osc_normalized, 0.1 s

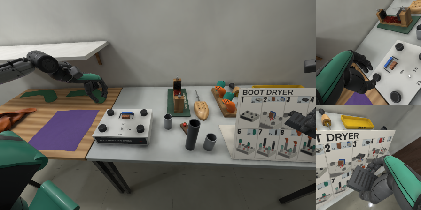R 558 -245 230, 1 9 -100, 85 -52 -4, 51, tips 15 11 124, 23 78 125, 6 78 125, -10 43 56, -22 42 51. L 400 479 234, 1 0 -100, -100 -1 -1, 24, tips 15 -27 125, 24 -66 125, 6 -67 126, -10 -40 66, -22 -39 59. Base. Head 27 33. Camera 138 40 537, 66 38 -65, 45 -89 -6

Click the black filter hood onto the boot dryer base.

[0.000, 0.000, 0.000, 0.000, 0.000, 0.000, 0.24, 0.000, 0.000, 0.000, 0.000, 0.000, 0.000, 0.000, 0.000, 0.000, 0.000, 0.000, 0.000, 0.000, 0.000, 0.000, 0.000, 0.000, 0.000, 0.000, 0.000, 0.000, 0.48, 0.000, 0.000, 0.000, 0.000, 0.000, 0.000, 0.000, 0.000, 0.000, 0.000, 0.000, 0.000, 0.000, 0.000, 0.000, -0.053, 0.134, 0.000, 0.000, 0.000]
